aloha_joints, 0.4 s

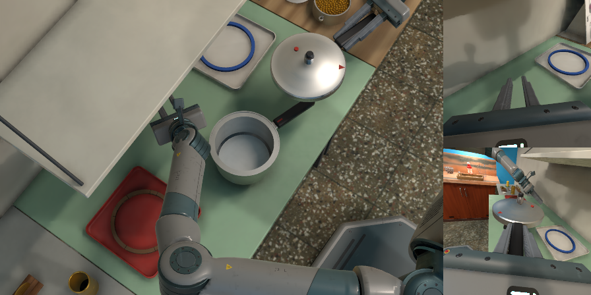R joints 16 56 -2 115 -66 69 -48, 530 -268 1031, 25 89 -38, 96 -27 0, 28. L joints 93 35 -114 93 34 -28 -108, 825 114 940, 72 -39 -57, -48 -88 1, 25. Torso joints 698. Base. Camera 263 538 2251, 25 -29 -92, -79 -61 -3
[1.625, 0.608, -1.996, 1.619, 0.595, -0.482, -1.887, 0.20, 0.279, 0.978, -0.032, 2.000, -1.147, 1.203, -0.829, 0.22, 0.698, 0.000, 0.000, 0.000]

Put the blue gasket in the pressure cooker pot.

[1.612, 0.366, -2.030, 1.382, 0.682, -0.372, -1.927, 0.22, 0.270, 0.973, -0.023, 1.999, -1.137, 1.199, -0.838, 0.01, 0.699, 0.000, 0.000, 0.000]
